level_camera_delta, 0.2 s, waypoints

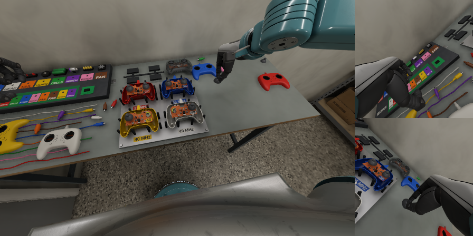R 151 286 343, 0 100 1, -19 -1 98, 1, tips 15 34 125, 16 56 126, 6 44 67. L -458 258 246, 0 100 0, 19 0 -98, 28, tips 16 -17 107, 16 -77 108, 6 -43 74. Base. Camera 399, 0 86 51, 100 0 0

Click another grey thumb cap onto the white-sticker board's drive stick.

R416498445498500500499t501506498i501494498m500500501 L500500501t500500500i500500500m500500500 B500501500
